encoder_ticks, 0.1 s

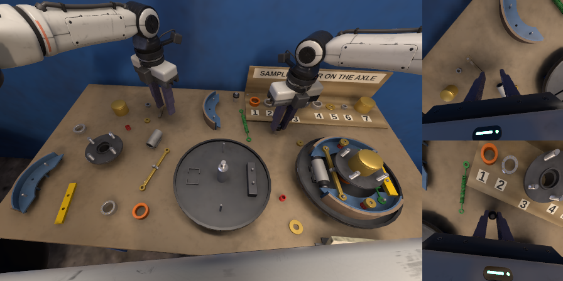R joints 96 42 -113 85 96 -72 35, 522 -260 39, 0 0 -100, 11 -99 0, 23. L joints 96 11 -113 53 109 -76 -3, 598 113 77, 0 0 -100, -66 -75 0, 44. Torso joints 367. Base. Head -4 54. Camera 143 -5 506, 58 -4 -81, -7 -100 0
3139,2522,767,3012,3143,1232,2445,23,3146,2173,761,2653,3285,1178,2016,44,367,0,0,2048,2000,2666

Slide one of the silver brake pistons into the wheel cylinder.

3139,2522,766,3014,3143,1232,2446,0,3165,2196,739,2705,3297,1196,2053,44,367,0,0,2048,2000,2665
